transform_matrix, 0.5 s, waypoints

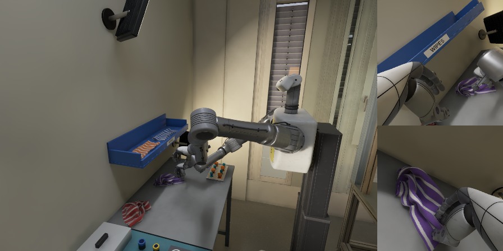R 735 -123 21, 9 -4 -99, 90 -41 10, 19, tips 16 32 134, 25 69 135, 7 66 136, -11 67 131. L 636 90 263, 28 -13 -95, -86 41 -31, 37, tips 14 -24 134, 25 -77 135, 7 -77 135, -11 -77 131. Base. Camera 216 1178 831, 31 -91 -28, -95 -32 -1
right matrix: 0.417 0.904 0.093 0.735 0.909 -0.415 -0.044 -0.123 -0.001 0.103 -0.995 0.021; gripper: 0.019; thumb: 0.016 0.032 0.134; index: 0.025 0.069 0.135; middle: 0.007 0.066 0.136; ring: -0.011 0.067 0.131
left matrix: -0.426 -0.859 0.282 0.636 -0.905 0.407 -0.128 0.090 -0.005 -0.310 -0.951 0.263; gripper: 0.037; thumb: 0.014 -0.024 0.134; index: 0.025 -0.077 0.135; middle: 0.007 -0.077 0.135; ring: -0.011 -0.077 0.131
base: 0.000 0.000 0.000

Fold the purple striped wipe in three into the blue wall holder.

right gripper: 0.006; thumb: 0.017 0.037 0.134; index: 0.025 0.061 0.135; middle: 0.007 0.058 0.135; ring: -0.011 0.058 0.131
left matrix: -0.426 -0.859 0.282 0.635 -0.905 0.407 -0.127 0.090 -0.006 -0.310 -0.951 0.263
